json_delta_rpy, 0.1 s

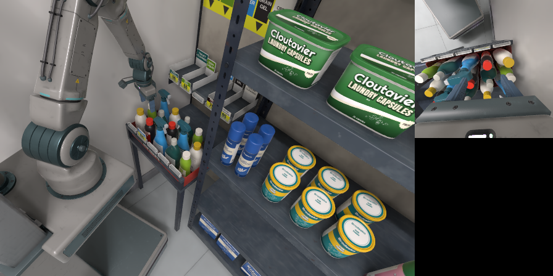R 495 69 313, 6 -3 -100, 41 91 0, 76. Base. Camera -118 -442 1000, 63 20 -75, 45 -88 14

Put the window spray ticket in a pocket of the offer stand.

{"arm": {"position": {"x": -10.4, "y": 4.3, "z": -22.5}, "rotation": {"roll": -0.2, "pitch": -0.4, "yaw": 1.0}}}
